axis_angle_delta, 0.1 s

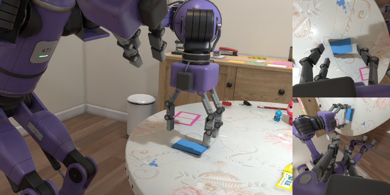R 621 -255 1005, -23 74 -63, -25 -67 -69, 18. L 647 -52 800, 0 0 -100, -100 5 0, 96. Camera 876 -670 1061, -48 83 -27, 86 51 3

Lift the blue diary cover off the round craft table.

right position: 0.0 0.0 0.0
left position: 0.0 0.1 -0.8; rotation: -0.27 -0.22 0.94 0.1
